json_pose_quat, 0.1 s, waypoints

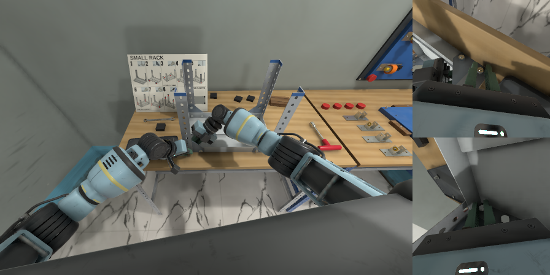R 578 -14 23, -12 71 -69, -12 -70 -70, 12. L 545 1 22, 36 -51 -79, 15 86 -48, 18. Base. Head -10 49. Camera 140 -14 577, 65 -11 -75, -17 -99 0
{"right": {"position": [0.578, -0.014, 0.023], "rotation": [0.383, -0.920, 0.034, 0.079], "gripper": 0.012}, "left": {"position": [0.545, 0.001, 0.022], "rotation": [0.197, 0.027, 0.944, -0.262], "gripper": 0.018}, "base": [0.000, 0.000, 0.000], "head": [-0.172, 0.850]}

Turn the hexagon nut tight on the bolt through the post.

{"right": {"position": [0.578, -0.013, 0.023], "rotation": [0.381, -0.920, 0.041, 0.081], "gripper": 0.000}, "left": {"rotation": [0.197, 0.029, 0.946, -0.254], "gripper": 0.000}, "base": [0.001, 0.000, 0.000], "head": [-0.175, 0.850]}
